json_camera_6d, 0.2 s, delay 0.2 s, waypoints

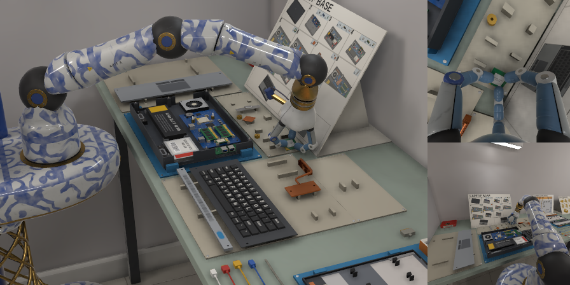R 192 3 1786, -10 66 75, 93 -19 30, 21, tips 0 -18 133, 16 10 133, -17 10 133. Base. Camera 832, -3 -89 -46
{"arm": {"position": [0.192, 0.003, 1.786], "rotation": [-0.342, -0.728, 0.594, 0.934, -0.194, 0.301], "gripper": 0.021, "thumb": [0.000, -0.018, 0.133], "index": [0.016, 0.010, 0.133], "middle": [-0.017, 0.010, 0.133]}, "base": [0.000, 0.000, 0.000]}

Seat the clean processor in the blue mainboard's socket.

{"arm": {"position": [0.193, 0.002, 1.785], "rotation": [-0.342, -0.728, 0.594, 0.934, -0.194, 0.301], "gripper": 0.006, "thumb": [0.000, -0.015, 0.131], "index": [0.011, 0.007, 0.130], "middle": [-0.012, 0.007, 0.130]}, "base": [0.000, 0.000, 0.000]}
